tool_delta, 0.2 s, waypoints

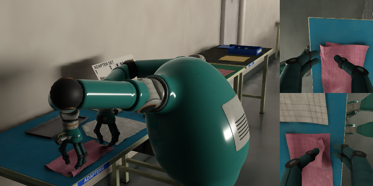R -156 637 1451, 0 100 -1, 86 -1 -51, 36, tips 0 -27 146, 12 26 146, -12 26 146. L -268 635 1254, 0 100 0, -85 0 53, 39, tips 0 29 146, 12 -27 147, -12 -27 147. Base. Camera 1481, 0 28 96, 100 2 0

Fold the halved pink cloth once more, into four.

R513497473500500500501t500499500i500501500m500501500 L485505469500500514508t500503500i500496500m500497500 B500500500
